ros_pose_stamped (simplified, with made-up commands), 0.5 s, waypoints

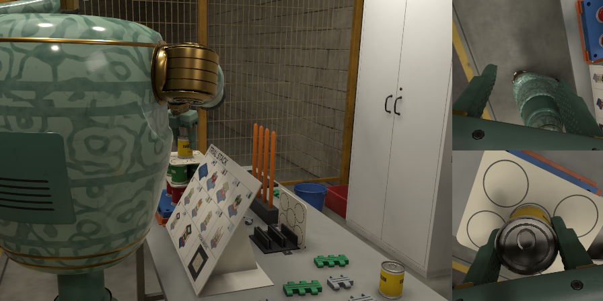R 615 -57 235, 19 -8 -98, -39 -92 0, 52. L 438 260 465, 21 0 -98, 4 -100 0, 66. Base. Camera -782 -475 563, 95 19 -23, 20 -98 1
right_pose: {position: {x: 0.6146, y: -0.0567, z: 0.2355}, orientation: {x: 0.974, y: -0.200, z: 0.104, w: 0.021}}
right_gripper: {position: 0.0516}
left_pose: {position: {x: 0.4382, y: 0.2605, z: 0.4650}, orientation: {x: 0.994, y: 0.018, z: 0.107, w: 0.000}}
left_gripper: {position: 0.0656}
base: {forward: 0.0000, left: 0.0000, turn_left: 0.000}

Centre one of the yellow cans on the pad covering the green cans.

right_pose: {position: {x: 0.6145, y: -0.0569, z: 0.2352}, orientation: {x: 0.974, y: -0.200, z: 0.104, w: 0.021}}
right_gripper: {position: 0.0718}
left_pose: {position: {x: 0.4381, y: 0.2607, z: 0.4650}, orientation: {x: 0.994, y: 0.018, z: 0.107, w: 0.000}}
base: {forward: -0.0002, left: -0.0001, turn_left: 0.000}
